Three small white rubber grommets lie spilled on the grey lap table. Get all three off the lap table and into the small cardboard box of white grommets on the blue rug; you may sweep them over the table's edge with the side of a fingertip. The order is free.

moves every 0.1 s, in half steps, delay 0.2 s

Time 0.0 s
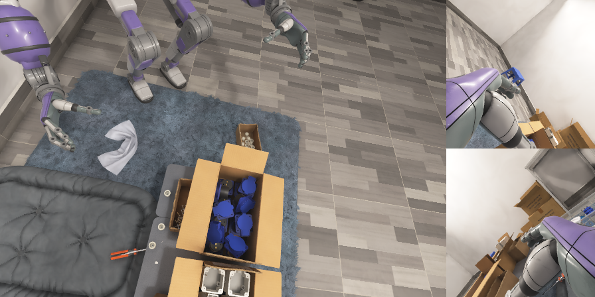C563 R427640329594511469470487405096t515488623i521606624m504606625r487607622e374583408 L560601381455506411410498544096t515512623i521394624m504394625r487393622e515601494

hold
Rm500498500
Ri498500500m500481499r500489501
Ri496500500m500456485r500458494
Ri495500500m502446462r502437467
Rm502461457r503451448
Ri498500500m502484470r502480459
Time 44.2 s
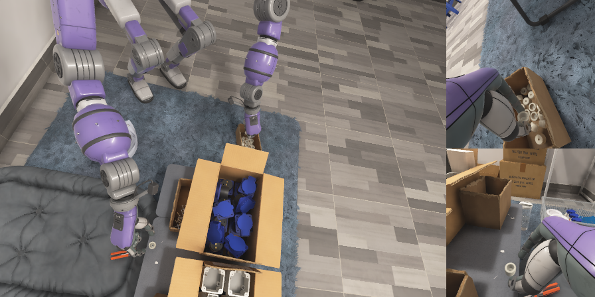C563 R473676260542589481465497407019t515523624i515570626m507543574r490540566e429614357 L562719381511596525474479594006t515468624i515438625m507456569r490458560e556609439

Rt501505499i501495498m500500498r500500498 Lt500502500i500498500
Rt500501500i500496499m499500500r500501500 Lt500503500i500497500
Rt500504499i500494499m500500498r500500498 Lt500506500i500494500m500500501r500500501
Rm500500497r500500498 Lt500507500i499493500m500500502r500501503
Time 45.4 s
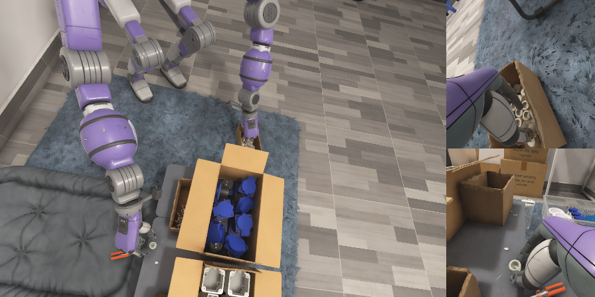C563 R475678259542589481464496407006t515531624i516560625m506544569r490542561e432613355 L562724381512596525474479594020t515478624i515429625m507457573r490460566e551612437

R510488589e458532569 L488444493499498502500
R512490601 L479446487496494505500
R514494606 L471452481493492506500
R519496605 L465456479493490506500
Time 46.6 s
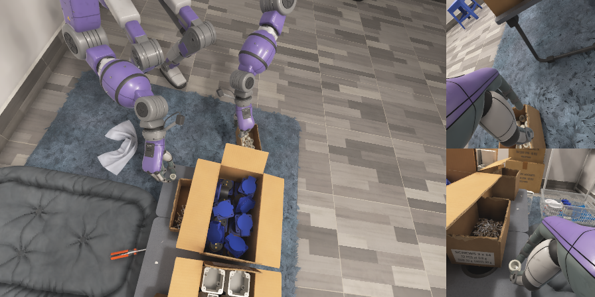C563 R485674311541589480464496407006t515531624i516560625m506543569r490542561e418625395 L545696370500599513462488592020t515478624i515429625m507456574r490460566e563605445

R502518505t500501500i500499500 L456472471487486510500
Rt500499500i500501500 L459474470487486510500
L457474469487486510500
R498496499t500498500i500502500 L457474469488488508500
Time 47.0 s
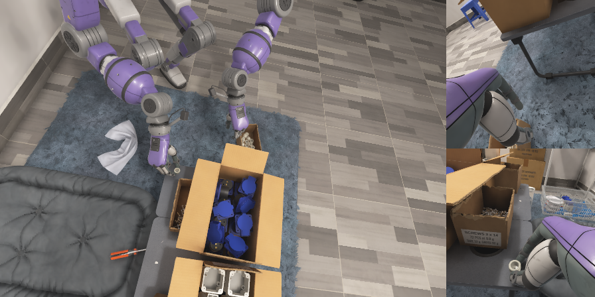C563 R487679316542589481464496407006t515530624i515560626m506543569r490542561e417625396 L536690363493600504453493588020t515478624i515429625m507456574r490460566e561607443

R494482500t500497500i500503500 L457474469488488508500
R485466500t500494500i499507500m500500501r500500501 L457476469488486508500e476514485
R463454500t500494500i499509500m500500502r500499503 L456476466487486510500e477512484
R441452497t500496500m500499503r500499504 L455478468489486511500
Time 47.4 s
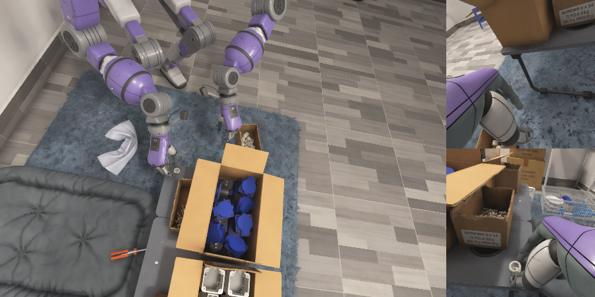C563 R486678316542589481464496407010t515528624i516562625m506543569r490542561e417625396 L527685357486599494446497584020t515478624i515429625m507456574r490460566e556611442

R421456493m500500502 L457478469490486509500
R407458485m500500502r500500502e414464494 L457478469488486508500
R404462475m500500502e413456485 L456478466488488508500
R406460467m500500502e417452480 L454478465488488508500
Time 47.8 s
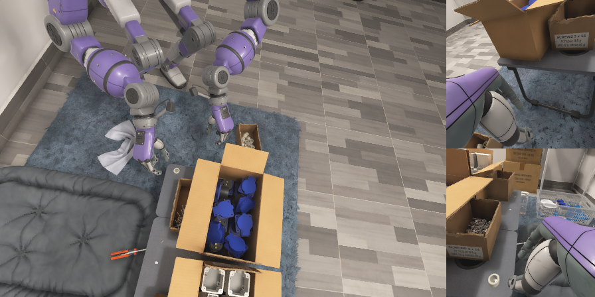C563 R475668315542589481464496407019t515523624i515571625m507543572r490540565e406621397 L518680350481597485437500578020t515478624i515429625m507456574r490460566e550614439

R417464465e432454480 L458478467491488507500
R426468469e442456482 L458480467491488507500
R447478477 L456482466491488507500
R461484484 L455482464491490507500
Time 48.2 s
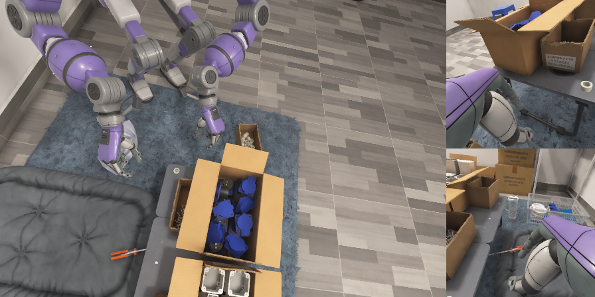C563 R456660309542589481465496407020t515522624i515571626m507543574r490541566e389612393 L508675342477594475430502572020t515478624i515429625m507456574r490460566e543616435

R481492490 L455484464491490507500e460504472
R493498497 L457486462491490505500e463498469
L455488462492492503500
L456490460494496504500
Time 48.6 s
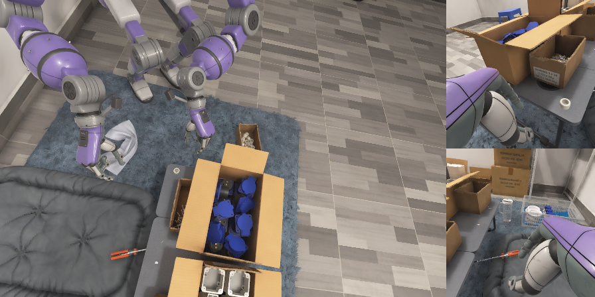C563 R448656306542589481465496407020t515522624i515571626m507543574r490541566e383606391 L499672335474591468425503566020t515478624i515429625m507456574r490460566e534618430

R500500500 L463496465497498503500e466490462
L472500473e484482461
L485500483e494486474
Le498494488
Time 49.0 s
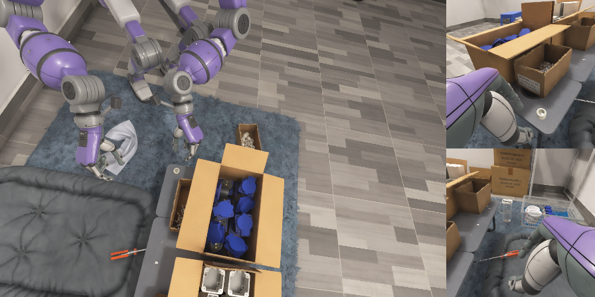C563 R447657306542589481465496407020t515522624i515571626m507543574r490541566e383606391 L490670327473589463422503563020t515478624i515429625m507456574r490460566e526617423

hold
hold
hold
L498510488e496492483
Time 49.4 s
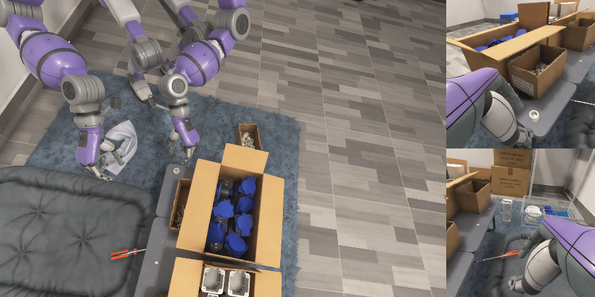C563 R447657306542589481464496407020t515522624i515571626m507543574r490541566e383606391 L489670324474589463422503563020t515478624i515429625m507456574r490460566e525615419

L497522475e492482468
L498532464e477480462
L500536465t501497500i500503500
L500532474t500491500i500508500
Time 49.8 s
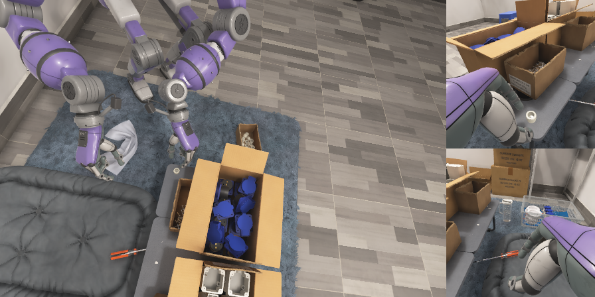C563 R447657306542589481464496407020t515522624i515571626m507543574r490541566e383606391 L488673321474589463422503563020t515478624i515429625m507456574r490460566e524613416

L502524486t500488500i500512500
L500514496t500498499i500503499
Lt501496499i501505499m500500498r500500498
Lt501496499i501505499m500500497r500500497
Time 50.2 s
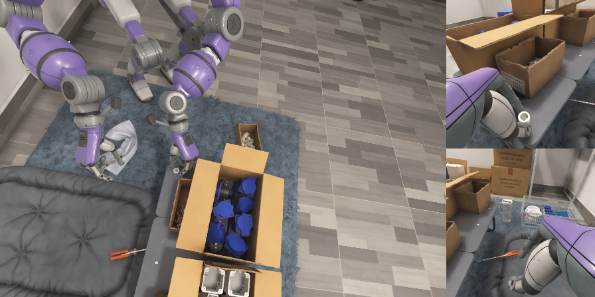C563 R447657306542589481464496407020t515522624i515571626m507543574r490541566e383606391 L489679316474589463422503563007t515469625i515437626m507456574r490460566e518611411

Lm500500497r500500497
Lm500500497r500499498
Lm500500497r500499498
hold
Lt500497499
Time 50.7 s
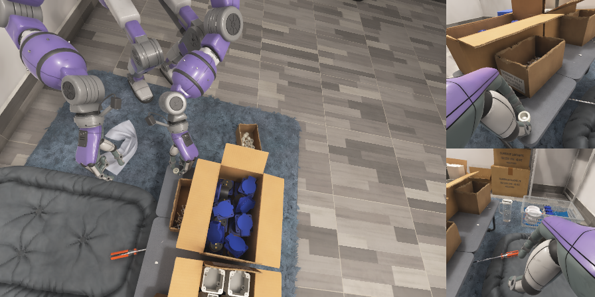C563 R447657306542589481464496407020t515522624i515571626m507543574r490541566e383606391 L488679317473589463422503563006t516468624i516438626m507456570r490459562e517611411

L502498501
L508484508
L517470516
L537466535503502497500e567508531
L555472554507506494500e589504542
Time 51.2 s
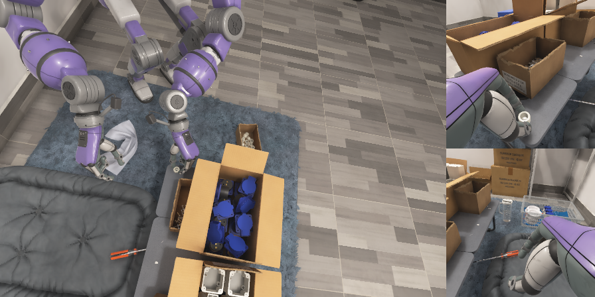C563 R447657306542589481465496407020t515522624i515571626m507543574r490541566e383606391 L489677318474589463422503563007t515469624i516438626m507456569r490459561e519611412

L573486570512512492500
L581498575515518489500
L584510574518522488500e591486551
L583518572519522486500e585478545
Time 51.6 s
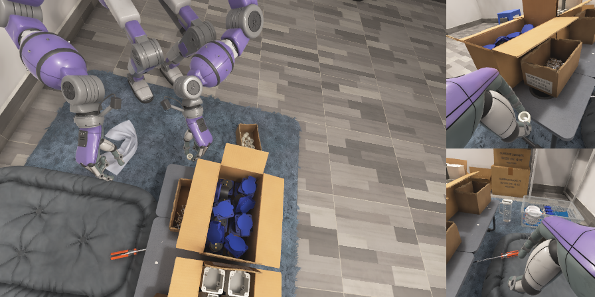C563 R447657306542589481465496407020t515522624i515571626m507543574r490541566e383606391 L501673329476592469426503567007t515469624i516438626m507456569r490459561e535612420

L583524572521524485500e576474541
L583530572522526483500e569470538
L580532568522526483500e560468534
L582536569524526484500e553468533
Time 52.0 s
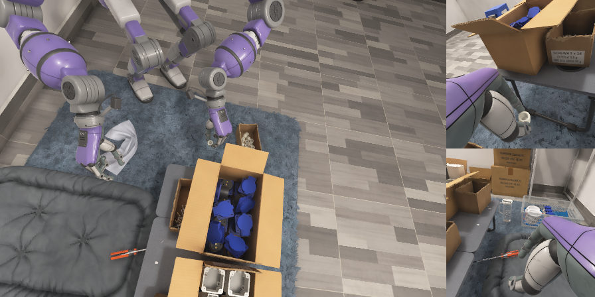C563 R447657306542589481465496407020t515522624i515571626m507543574r490541566e383607391 L518676345482597486438500579007t515469624i516438626m507456569r490459561e552609430

L577538565523526486500e545472528
L577544565522524483500e537474524
L578548563522524483500e531476519
L578550563521524485500e523482518
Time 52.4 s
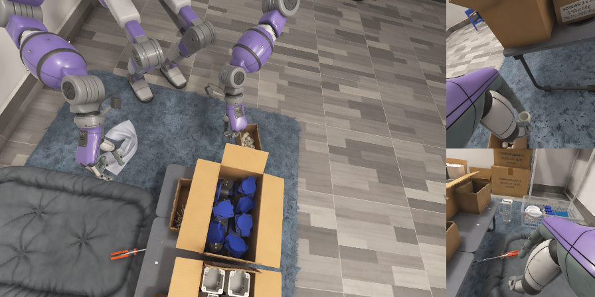C563 R447657306542589481465496407020t515522624i515571626m507543574r490541566e383606391 L535684360492600504454493588007t515469624i516438626m507456569r490459561e563603437

L578556561521522487500e517486516
L572560556518520488500e509492510
L565562551514516488500e500502504
L554560542510512491500
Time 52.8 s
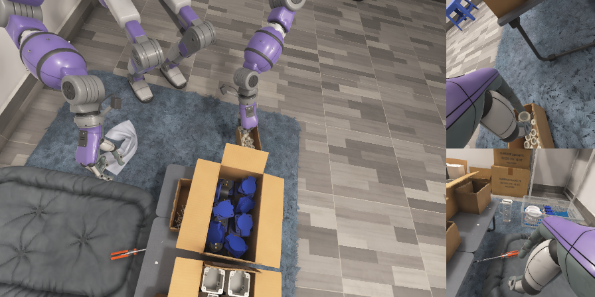C563 R447657306542589481465496407020t515522624i515571626m507543574r490541566e383606391 L551695373505598519467484593007t515469624i516438626m507456569r490459561e568599441

L536552528507508494500
L520540515
L506522507
hold
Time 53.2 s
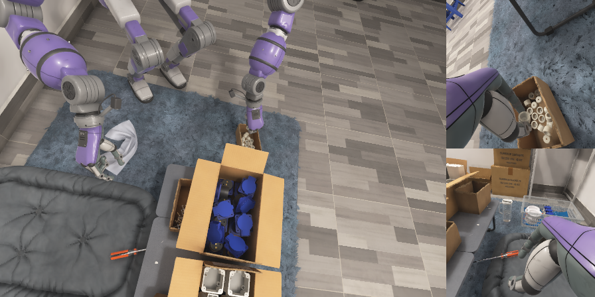C563 R447657306542589481465496407020t515522624i515571626m507543574r490541566e383606391 L561707381512596525474479594007t515469624i516438626m507456569r490459561e567600441

hold
L500500500
L500504500
L501520498
L501538498
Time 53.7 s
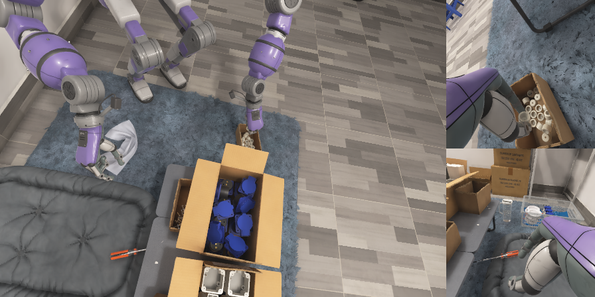C563 R447657306542589481465496407020t515522624i515571626m507543574r490541566e383606391 L562708381512596524474479594007t515469624i516438626m507456569r490459561e566601441

L500556500
L500566500t501497500i500503499
L499560502t500499500i500501500
L500544500t500501500i500499500
